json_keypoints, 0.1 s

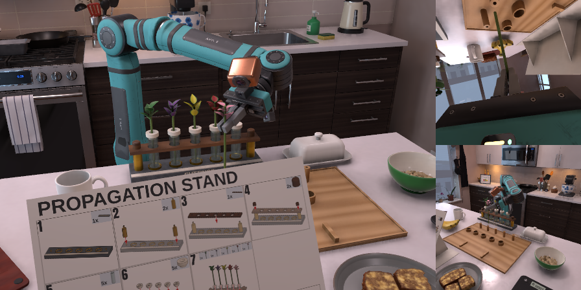R 545 238 188, 57 -70 -42, 77 63 0, 5. Camera 1488 79 582, -90 14 -42, 15 99 -1
{"arm": {"points": [475.7, 321.6, 239.2, 535.1, 229.7, 188.5, 554.2, 245.4, 188.5]}}

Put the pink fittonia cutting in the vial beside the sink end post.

{"arm": {"points": [413.0, 326.4, 294.7, 486.2, 244.9, 244.0, 503.2, 264.3, 243.9]}}
